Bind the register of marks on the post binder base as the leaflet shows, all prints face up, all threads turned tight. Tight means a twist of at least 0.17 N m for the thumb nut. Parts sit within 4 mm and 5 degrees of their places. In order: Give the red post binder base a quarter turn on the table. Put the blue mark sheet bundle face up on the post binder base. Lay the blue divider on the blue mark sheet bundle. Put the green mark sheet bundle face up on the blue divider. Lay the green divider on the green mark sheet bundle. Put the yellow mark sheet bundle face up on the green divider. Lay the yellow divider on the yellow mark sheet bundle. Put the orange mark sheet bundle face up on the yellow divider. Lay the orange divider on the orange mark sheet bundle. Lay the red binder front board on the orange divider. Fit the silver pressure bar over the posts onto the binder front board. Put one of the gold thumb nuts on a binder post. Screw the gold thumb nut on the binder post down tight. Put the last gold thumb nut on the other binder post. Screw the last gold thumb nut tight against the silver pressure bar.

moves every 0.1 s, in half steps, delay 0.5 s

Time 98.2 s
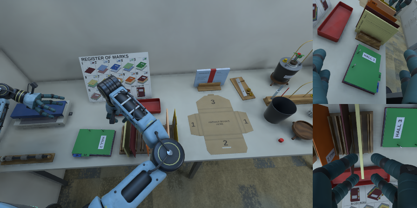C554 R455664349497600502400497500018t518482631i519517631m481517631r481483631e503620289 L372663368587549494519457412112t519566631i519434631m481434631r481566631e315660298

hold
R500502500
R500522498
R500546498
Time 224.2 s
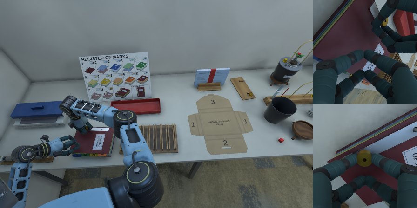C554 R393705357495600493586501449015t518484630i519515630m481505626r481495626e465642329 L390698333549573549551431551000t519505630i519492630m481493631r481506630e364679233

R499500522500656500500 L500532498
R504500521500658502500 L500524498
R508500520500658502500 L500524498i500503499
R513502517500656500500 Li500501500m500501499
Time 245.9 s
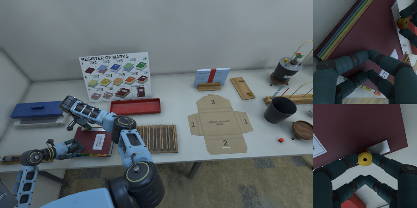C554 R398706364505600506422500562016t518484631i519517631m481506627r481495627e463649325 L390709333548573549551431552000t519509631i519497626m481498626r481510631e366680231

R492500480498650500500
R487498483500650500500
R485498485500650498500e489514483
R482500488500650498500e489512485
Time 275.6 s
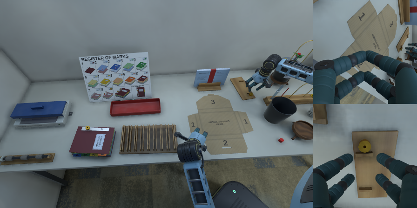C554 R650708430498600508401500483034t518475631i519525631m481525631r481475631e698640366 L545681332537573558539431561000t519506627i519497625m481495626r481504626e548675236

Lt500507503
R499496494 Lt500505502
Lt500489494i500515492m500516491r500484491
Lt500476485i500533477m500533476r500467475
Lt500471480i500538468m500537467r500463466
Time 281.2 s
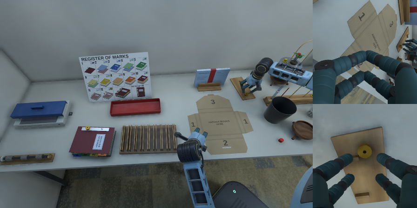C554 R643713430501600509400501501034t518475631i519525631m481525631r481475631e691643367 L545681332537573558539431561000t519506627i519496625m481494627r481504627e548675236

Lt500478488i500529481m500529479r500472479
Lt500471481i500538468m500538466r500462466
R500498498 Lt500478485i500531474m500533471r500467471
Rt500507500i500492500m500494500r500507500 Lt500484489i500523482m500526480r500474480
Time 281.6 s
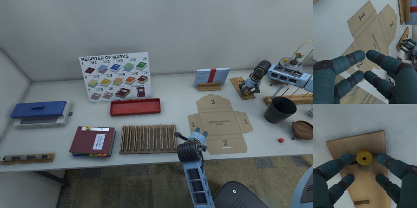C554 R643716429500600508400500501034t518475631i519525631m481525631r481475631e690644367 L545681332537573558539431561005t519512630i519490628m481490629r481508628e548675236

Rt500511500i500488500m500489500r500512500 Lt500489494i500516490m500519488r500482488
Rt500511500m500489500 Lt500496498i500507496m500510494r500490494
Rt500508497i500485495m500486496r500514495 Lt500502502i500498501m500501500r500499500
Rt500518491i500471484m500474486r500526486 Lt500506503i500491504m500495503r500505503
Rt500525486i500461474m500467478r500533477 Li500492503
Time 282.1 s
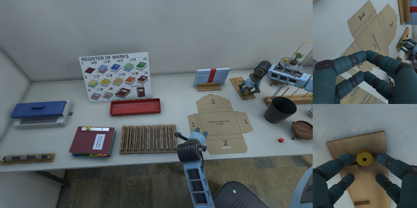C554 R643716429500600509400500501034t518475631i519525631m481525631r481475631e690644367 L545681332537573558539431561000t519506627i519497625m481494626r481504626e548675236

R500496498t500523488i500465477m500476484r500523484 Lt500496498i500505498m500506497r500494497
R500490498t500525488i500463476m500477485r500523485 Lt500481490i500525484m500526483r500475483
R501480496t500525487i500461475m500476484r500524484 Lt500471480i500538468m500538466r500462466
R501470496t500526487i500461474m500475483r500525483 Lt500476483i500533471m500535468r500466468
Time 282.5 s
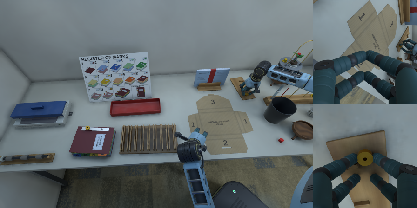C554 R643716429500600509400500501018t518483631i519517632m481512629r481489629e690644367 L545681332537573558539431561000t519508628i519495626m481493627r481505627e548675236

R501458496 Lt500482488i500525480m500528477r500472477
R498436498 Lt500488493i500518488m500521485r500480485
R495418495500494500500t500525488i500461475m500475484r500524484 Lt500494497i500510494m500513492r500488492
R483410482500468500500 Lt500501500i500501499m500504498r500496498
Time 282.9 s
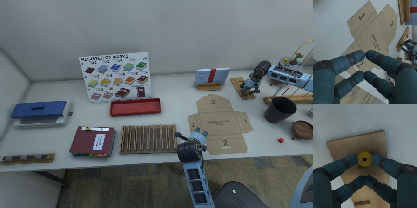C554 R643716429500600509400500501015t518484630i519516631m481505626r481495626e691644367 L545681332537573558539431561000t519506627i519496626m481494627r481504626e548675236

R466416466500440500500 Lt500507503i500491504m500495503r500505503
R442436445500418500500t500524488i500463476m500477484r500523484
R423460427500410500500i500463477m500477485r500522485
R409478416500408500500t500523489i500464478m500478486r500522486 Lt500488494i500516491m500518490r500483490
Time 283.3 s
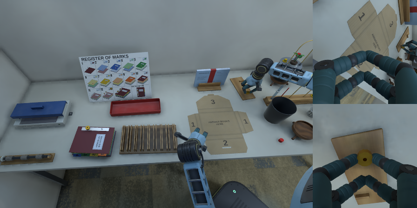C554 R643708429500600509400500501015t518484630i519516631m481505626r481496626e693641367 L545681332537573558539431561000t519506627i519496625m481494627r481504626e548675236

R404486411498408500500 Lt500475485i500534476m500534474r500466474
R402490410498406500500m500479486r500521486 Lt500471480i500538468m500537466r500463466
R402490410498406500500 Lt500479487i500529477m500532473r500469473
R405492409500406500500i500465478 Lt500485491i500521485m500525481r500476481
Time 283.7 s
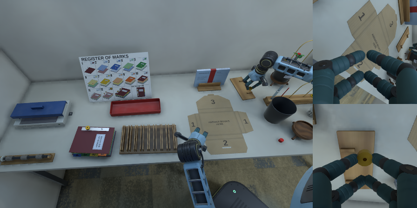C554 R637696424497600509405500469015t518484630i519516631m481505627r481495626e695638368 L545681332537573558539431561006t519512630i519489628m481490629r481508628e548675236

R402490410500408502500 Lt500491495i500513491m500517488r500483488
R403490408500408502500e439512510 Lt500497499i500505497m500509495r500492495
R402490410498408502500e430510510 Lt500503502i500496502m500500501r500501500
R402490410500406500500e425508509 Lt500506504i500491504m500496503r500505503
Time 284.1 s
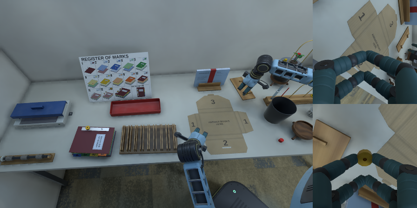C554 R621694410494600506434501425015t518484630i519516631m481505627r481495626e691640369 L545681332537573558539431561000t519506627i519497625m481494627r481503626e548675236

R404492411500406500500 Lm500496502
R402492410500408500500t500522490i500465479r500521487 Lt500496498i500505498m500507496r500494497
R409492416500414500500 Lt500481489i500526484m500526482r500475482
R437492440500440500500 Lt500471479i500539468m500538466r500462466
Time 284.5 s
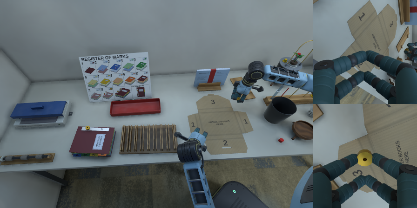C554 R605693395492600502480501402015t518484630i519516631m481505627r481495626e681642370 L545681332537573558539431561000t519507627i519496625m481493627r481504626e548675236

R468494467500468502500 Lt500476483i500533472m500535469r500465468
Lt500483489i500525481m500528478r500472478
Lt500488493i500518488m500521486r500480485
Lt500494497i500509494m500513492r500487492
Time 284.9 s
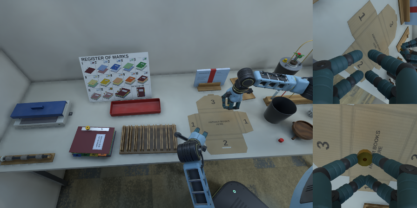C554 R590692380492600498532500405015t518484630i519516631m481505627r481495626e668644370 L545681332537573558539431561000t519509629i519492627m481493628r481506627e548676236

Lt500501500i500501499m500504498r500496498
R500500500500500500500 Lt500507503i500491504m500495503r500505503
hold
B501502500
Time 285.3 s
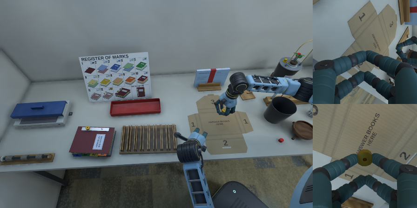C554 R584691375493600496550500414015t518484630i519516631m481505627r481495627e664644370 L545681332537573558539431561000t519506627i519496625m481494626r481504626e548676236

R502498498 Lt500490495i500513493m500514492r500486492 B503507499
Lt500477487i500531479m500531478r500469477 B506513497
Lt500471480i500539467m500538466r500462465 B509518496
Lt500478485i500530475m500533471r500467471 B512524495
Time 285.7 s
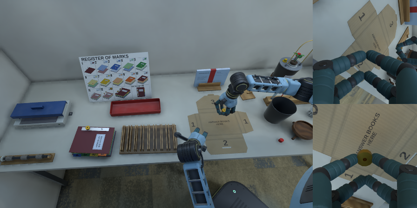C554 R584691375492600496551500414015t518484630i519516631m481505627r481495627e664644370 L545681332537573558539431561004t519511629i519491628m481491628r481507628e548676236

Lt500484491i500522484m500526480r500474480 B515529494
Lt500490494i500515490m500519487r500482487 B517534493
Lt500496498i500507496m500510494r500490494 B519538493
Lt500502501i500498501m500501499r500499499 B521543492
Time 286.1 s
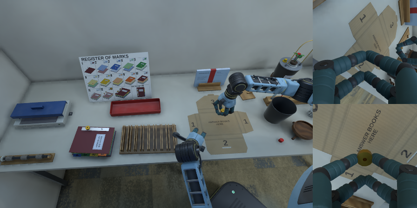C554 R580691374492600496550500413015t518484630i519516631m481505627r481495627e660644368 L541681332537573558540431561000t519506627i519497625m481494627r481504626e542676235

Lt500506504i500491504m500495503r500505503 B524547491
Lt500506503 B526551490
Lt500499500i500501500m500503499r500498499 B527554489
Lt500483491i500522487m500523485r500478485 B529557488
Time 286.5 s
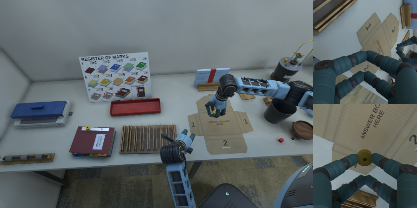C554 R567691371492600496548500412015t518484630i519516631m481505627r481495627e647644364 L527681330538573557541431560000t519507627i519496625m481494627r481504626e527676233

Lt500472482i500537471m500537469r500464469 B530560488
Lt500475482i500533471m500535468r500465468 B532562487
Lt500481487i500526479m500529476r500471476 B532564487
Lt500487492i500519487m500522484r500478484 B533566487
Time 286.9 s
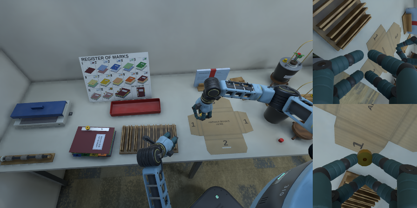C554 R547691367492600496546500411015t518484630i519516631m481505627r481495627e627644358 L506681327540573556542431559006t519512630i519490628m481490629r481508628e503676231

Lt500493496i500511493m500514491r500486491 B534567487
Lt500499500i500502499m500506497r500494497 B534567486
Lt500505503i500493503m500497502r500503502 B534567486
Lt500506503i500491504m500496503r500505503 B534567487
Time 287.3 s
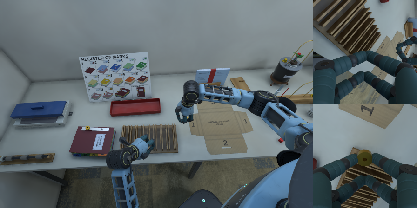C554 R523691363492600496542500409015t518484630i519516631m481505627r481495627e602644351 L480681325542573554545431557000t519506627i519497625m481494626r481504626e474676229

B534566487
Lt500491496i500511494m500514493r500487493 B533565487
Lt500477486i500530479m500531477r500469477 B532563487
Lt500471480i500538468m500538466r500463466 B531561488
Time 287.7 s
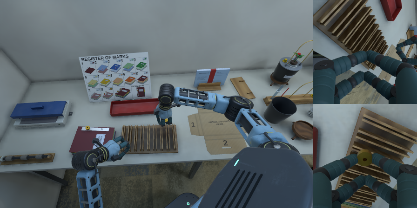C554 R496691360492600497539500408015t518484630i519516631m481505627r481495627e575644345 L452681323544573552547431556000t519508628i519495626m481493627r481505627e442676227

Lt500478485i500530475m500533471r500467471 B529558489
R502498498 Lt500484491i500523484m500526480r500474480 B528555489
Lt500490494i500515490m500519487r500482487 B526552489
Lt500496499i500507497m500510494r500490494 B524548490
